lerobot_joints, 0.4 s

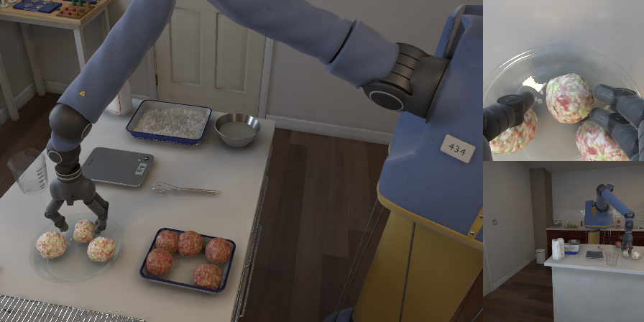R joints -38 118 -7 88 -42 22 -23, 594 -848 961, 1 0 -100, -64 77 -1, 68, tips 0 -46 177, 15 44 178, -15 45 178. Torso joints 806. Base. Camera 1088 -60 1890, -67 -40 -62, -55 83 6
{"j1.pos": -37.6, "j2.pos": 117.8, "j3.pos": -7.1, "j4.pos": 88.0, "j5.pos": -41.8, "j6.pos": 22.3, "j7.pos": -23.4, "grip.pos": 45, "thumb_x.pos": 0.0, "thumb_y.pos": -46.2, "thumb_z.pos": 176.6, "index_x.pos": 15.2, "index_y.pos": 44.5, "index_z.pos": 178.2, "middle_x.pos": -15.2, "middle_y.pos": 44.6, "middle_z.pos": 178.2, "t1.pos": 805.8, "forward.pos": 0.0, "left.pos": 0.0, "turn_left.pos": 0.0}

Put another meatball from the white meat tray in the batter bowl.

{"j1.pos": -33.3, "j2.pos": 118.9, "j3.pos": -9.1, "j4.pos": 88.7, "j5.pos": -43.9, "j6.pos": 24.0, "j7.pos": -23.9, "grip.pos": 45, "thumb_x.pos": 0.0, "thumb_y.pos": -46.3, "thumb_z.pos": 176.6, "index_x.pos": 15.2, "index_y.pos": 44.8, "index_z.pos": 178.3, "middle_x.pos": -15.2, "middle_y.pos": 44.7, "middle_z.pos": 178.2, "t1.pos": 805.7, "forward.pos": 0.0, "left.pos": 0.0, "turn_left.pos": 0.0}
